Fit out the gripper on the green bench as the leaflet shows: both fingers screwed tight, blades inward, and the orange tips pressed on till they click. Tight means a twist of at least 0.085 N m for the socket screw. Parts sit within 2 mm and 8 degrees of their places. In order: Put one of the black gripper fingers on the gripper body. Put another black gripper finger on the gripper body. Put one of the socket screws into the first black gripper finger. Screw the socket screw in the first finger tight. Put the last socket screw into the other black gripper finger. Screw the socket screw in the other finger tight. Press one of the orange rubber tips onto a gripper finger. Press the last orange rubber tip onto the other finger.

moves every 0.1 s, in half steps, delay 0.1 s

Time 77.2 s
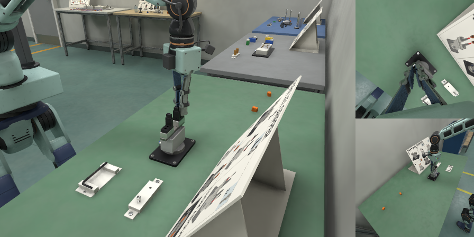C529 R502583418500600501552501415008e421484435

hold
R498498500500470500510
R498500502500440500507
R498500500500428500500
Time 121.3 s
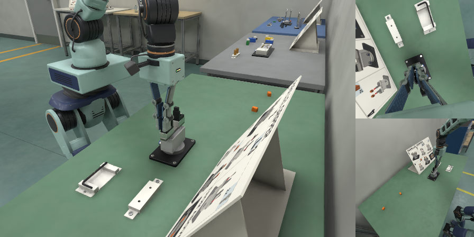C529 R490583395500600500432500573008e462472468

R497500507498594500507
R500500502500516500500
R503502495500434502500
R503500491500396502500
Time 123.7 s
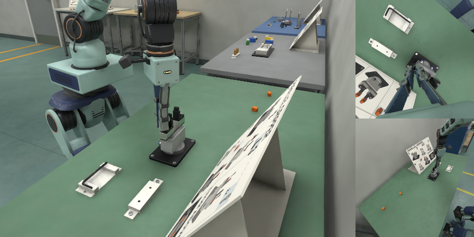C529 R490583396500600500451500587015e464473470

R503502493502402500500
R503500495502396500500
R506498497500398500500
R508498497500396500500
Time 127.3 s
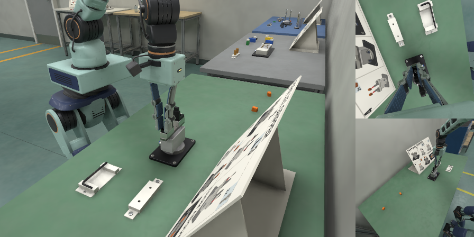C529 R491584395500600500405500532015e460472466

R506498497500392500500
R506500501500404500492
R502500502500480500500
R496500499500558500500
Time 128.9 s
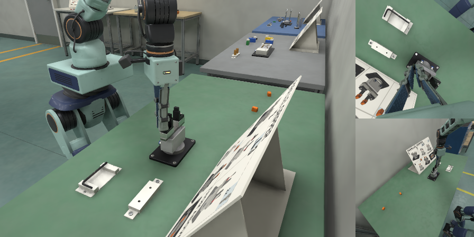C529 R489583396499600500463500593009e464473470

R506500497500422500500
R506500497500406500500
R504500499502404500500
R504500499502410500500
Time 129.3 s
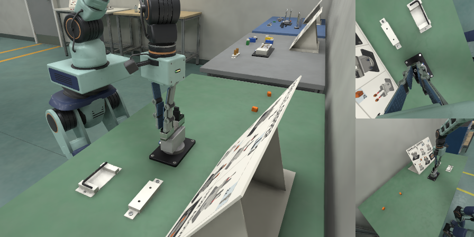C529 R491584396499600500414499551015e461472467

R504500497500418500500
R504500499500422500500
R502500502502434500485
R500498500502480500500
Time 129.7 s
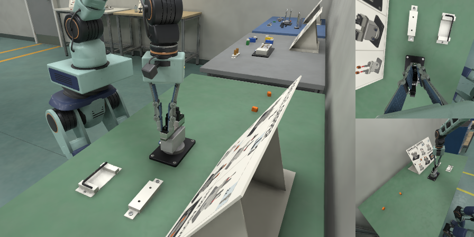C529 R491584396499600500400499496014e457470464

R498500500500532498500
R498500500498558500500
R498500500500562500500
R498500500500560500500
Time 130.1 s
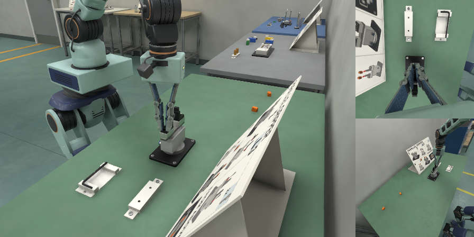C529 R491584396500600500404500529008e459471466

R498500502500560500500
R498500502498562500500
R500500502498560500500
R500500502500560500500
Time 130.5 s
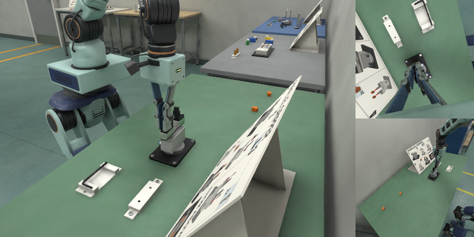C529 R490584396500600500427500569008e462472468

R500500502500556500500
R500500502500534500500e516508509
hold
R502500500
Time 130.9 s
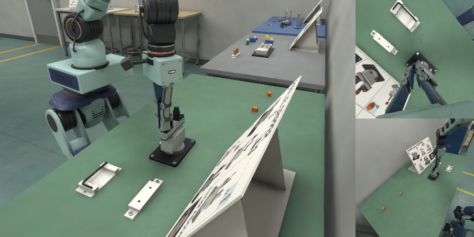C529 R490584396500600500448500586008e464473470

hold
R502500500500494500510
R502500500500468500507
R502500498500440500500
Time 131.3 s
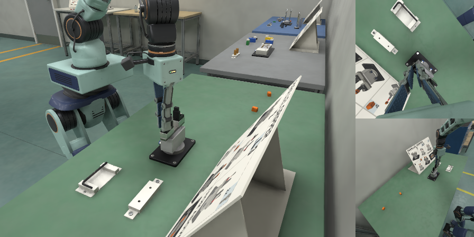C529 R491584396500600500440500580018e464473469

R500500498500430500500
R502500498500426500500
R504500497500424500500
R502500498502424500500
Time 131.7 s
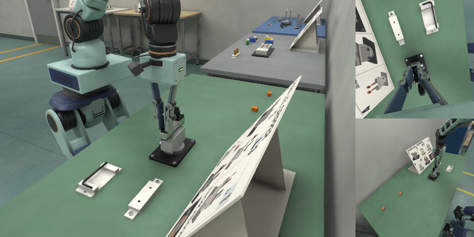C529 R491584396500600500407500536015e460471467

R502500500502424500500
R502500500500432500485
R502498500500482500500
R498498500500532500500
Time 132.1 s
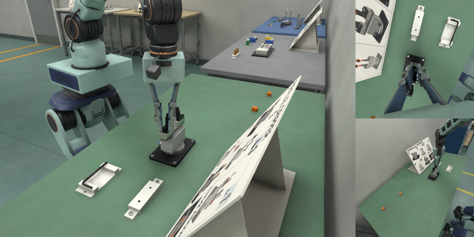C529 R491584396500600500400500497008e457470464

R498500500500556500500
R498500500500562500500
R498500502498562500500
R498500502498560500500
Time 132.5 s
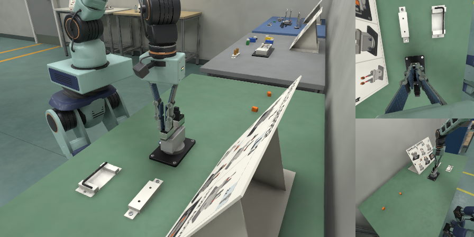C529 R491584396500600500408500540008e460471466

R500500502500560500500
R500500502500560500500
R500500502500560500500
R500500502500556500500
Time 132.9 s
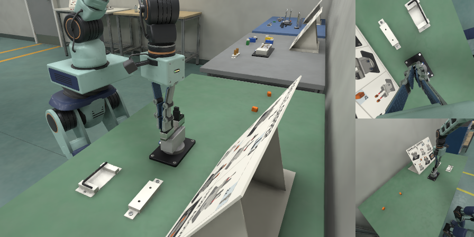C529 R490584396500600500436500577008e463472469

R500500502500534500500
hold
R502500500
R502500500500500500500
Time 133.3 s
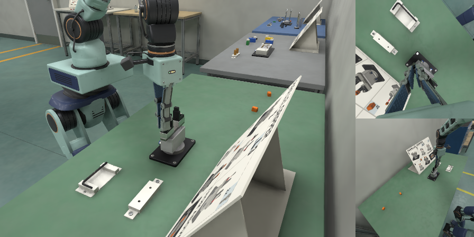C529 R490584396500600500448500586008e464473469

hold
R502500500500494500510
R502500500500468500507
R502500498500440500500
R502500498500428500500
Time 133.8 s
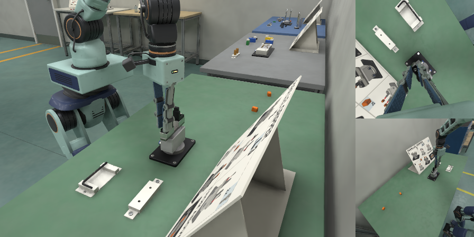C529 R491584396500600500430500571015e462472468

R502500498500426500500
R502500498502426500500
R502500498502422500500
R502500500500424500500
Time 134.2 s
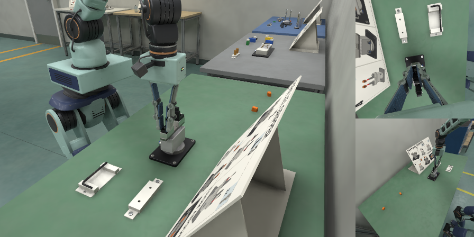C529 R491584396500600500402500522015e458471465

R504498499500432500485
R500498500500480500500e502500500
R498500500500534500500
R498500500500558500500
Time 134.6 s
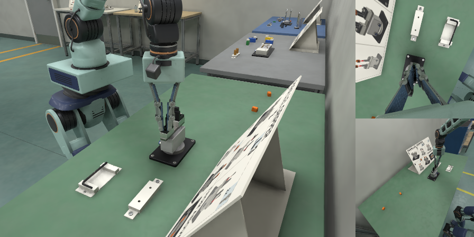C529 R491583396500600500400500506008e458470465

R498500500500562500500
R498500502500560500500
R498500502498560500500
R500500502498560500500
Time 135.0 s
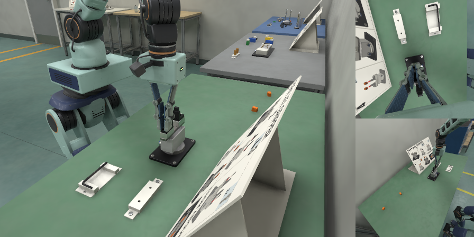C529 R491583396500600500414500550008e461471467

R500500502500560500500
R500500502500560500500
R500500502500556500500
R502500502500534500500
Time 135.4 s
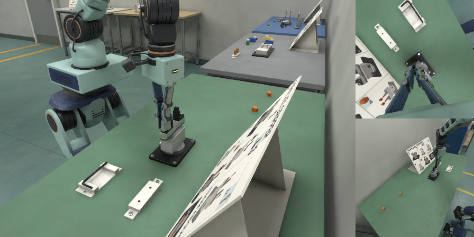C529 R490584396500600500444500583008e464472469

R502500500500512500500
hold
hold
R504500499500468500510
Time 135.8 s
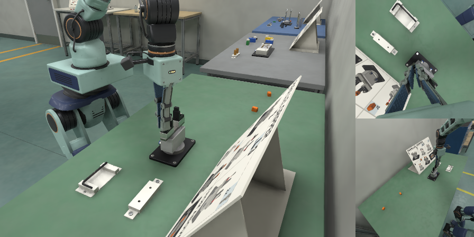C529 R490584396499600500449500586008e464473469

R504500497500436500507
R504500497500424500500
R502500498500426500500
R502500500502424500500
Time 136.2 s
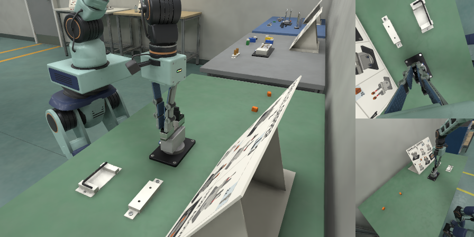C529 R491584396499600500413500550015e461471467

R502500500502422500500
R502500498500422500500
R502500500500432500485
R500500500502480500500
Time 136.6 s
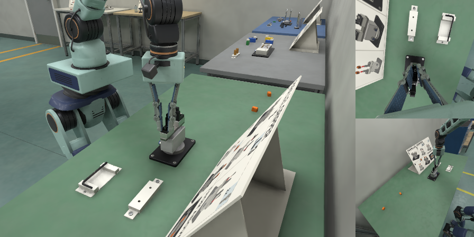C529 R491584396499600500400499495013e457470464

R500498500500534500500
R498500500500558500500
R498500500498560498500
R498498500498560500500e519506515
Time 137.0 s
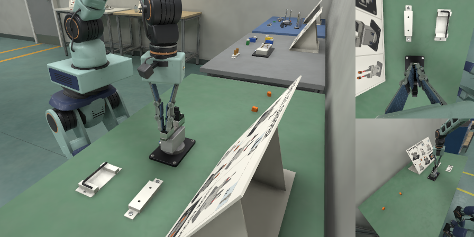C529 R491584396500600500404500529008e459471465

R498498500500560500500
R498498500500562500500
R500498500498562500500
R500498500498560500500
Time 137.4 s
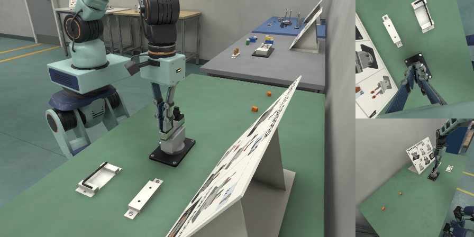C529 R491584396500600500427500569008e462472468

R500500500500556500500
R500500500500536500500
hold
hold
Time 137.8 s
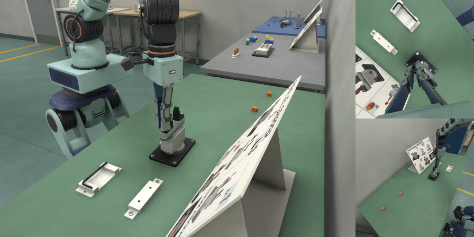C529 R490584396499600500448500586008e464473469

R502500500500500500510
R502500500500500500508
hold
hold
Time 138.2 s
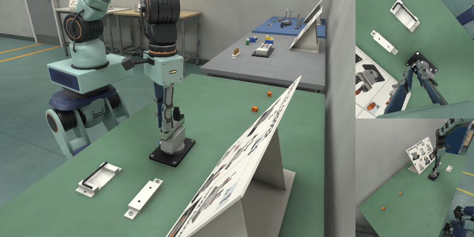C529 R491584396499600500448500586016e464473469

R498498500
R498488498
R497474496
R497458494
R500448498500496498520
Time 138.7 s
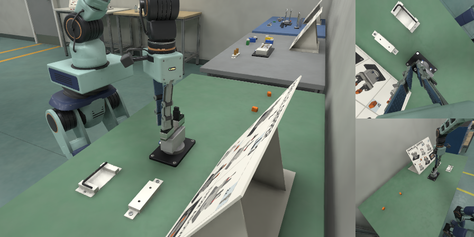C529 R490580396500600500448500586016e462471470

R508448511497488496500
R521452527495478495500
R540464554488466492500
R560476575484456489500
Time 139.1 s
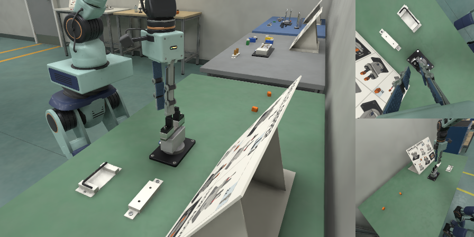C529 R493569399503600497438505579036e456464478

R572486589480450487500
R577496590477450486500
R581506591475450486500
R580512586474452488500
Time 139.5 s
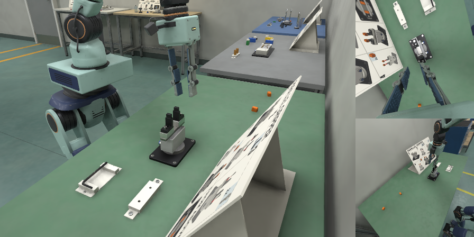C529 R509566419517597484416523549036e447456491

R584516585474452490500
R585518583476452490500
R587522582477450494500
R587526580475450498500
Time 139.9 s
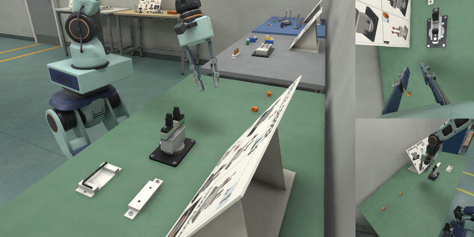C529 R528570437532591474407535509036e447456498

R589530578476450502500
R588532574477450506500
R588536572475452508500
R589540570473452511500
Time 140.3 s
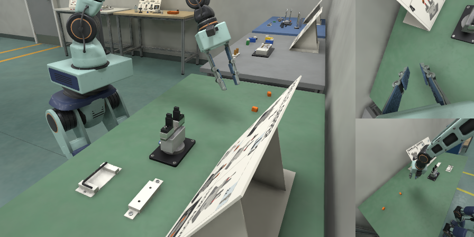C529 R547577454539587471410529467036e459462506

R587546566472450513500
R586552560472450513500
R573556548473456511500
R557556537475464506500
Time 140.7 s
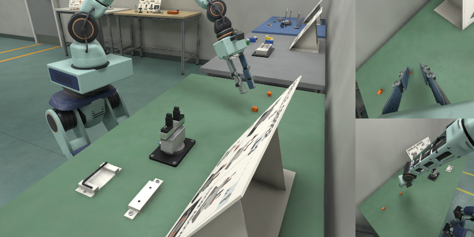C529 R566588468542585468427510432036e473475515

R532542519482476503500
R514528508490486502500
R504514497496494499500
R500506498
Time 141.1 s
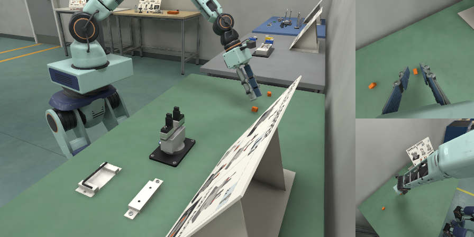C529 R572596473545582465439499421036e478481519

hold
R500500500
R502502500
R503512504
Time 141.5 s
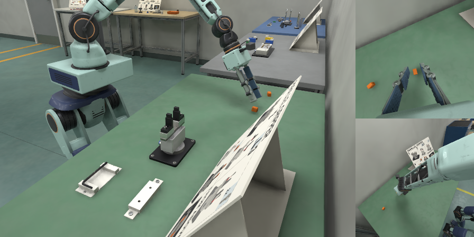C529 R572596472545582465439500421036e478481520

R505526505502502500500
R505540505
R503548504500502500500
R500542502
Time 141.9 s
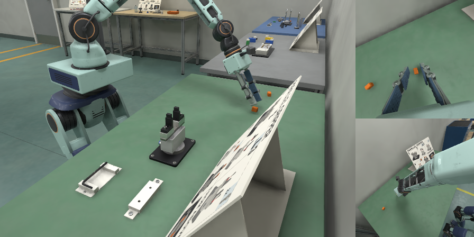C529 R573603473545582465438500422036e482487521

R500528502
R500514498
R500506498
hold
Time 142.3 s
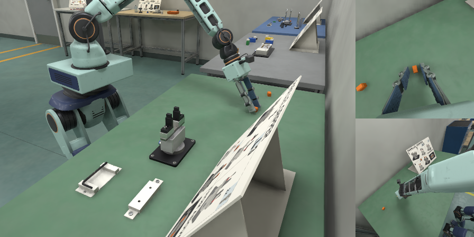C529 R573608474545582465438501422036e484489522

R500506500500500502490
R500506500500500502490
R500506498500500500490
R497506496500500500469
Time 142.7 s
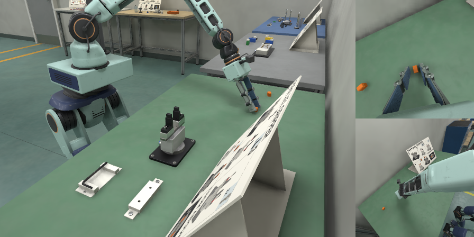C529 R574608474545582465438501422026e484489522

hold
hold
hold
hold
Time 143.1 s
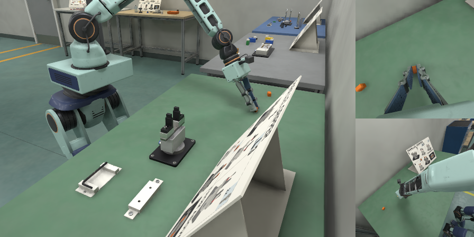C529 R573608473545582465438501422013e484489522

hold
hold
R500490502
R500472500
R494442491
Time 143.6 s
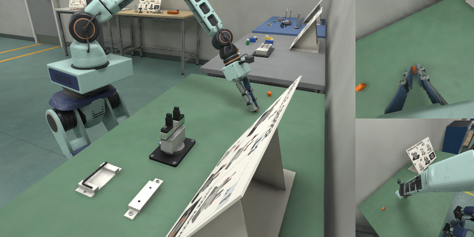C529 R573607473545582465438501422013e482487522

R486422478500498502500
R471410460
R457408442502496502500
R443414431503494504500
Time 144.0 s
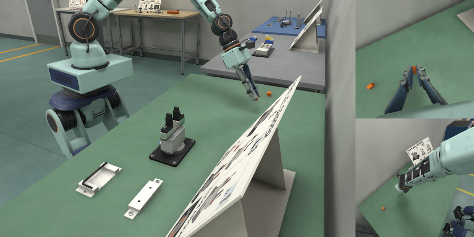C529 R569589467545582466439500421013e472473512

R434422424503494506500
R430434423503496506500
R425442420505496505500
R421452418505494505500
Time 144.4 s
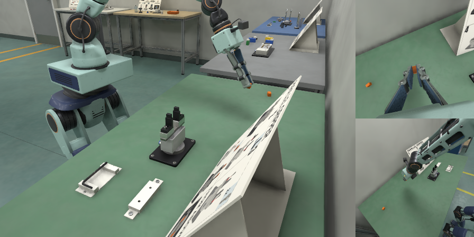C529 R554573451544584469442500418013e455460496

R415458417503494506500
R411462418503494504500
R409470422502494500500
R407478421500494498500
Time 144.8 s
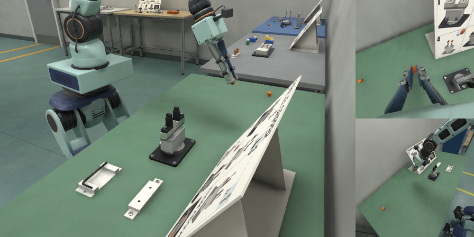C529 R535564433544586473446501416013e439454486

R403486423498494498500
R399494424497494496500
R398500426497494494500
R398510428495492495500
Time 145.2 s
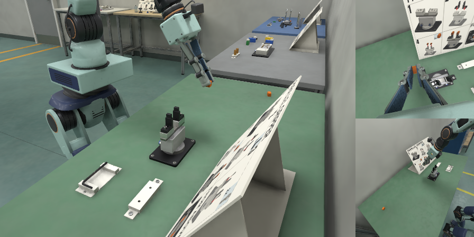C529 R514561416547584474450501413013e426452482

R402522436495492497500
R420534449498494498500
R445540467
R471538485
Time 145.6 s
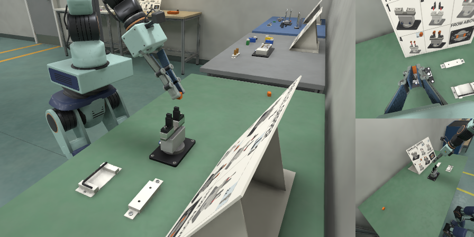C529 R495566404551582474454501411013e419453475

R489530496
R498518498e506504489
Re506502497
hold
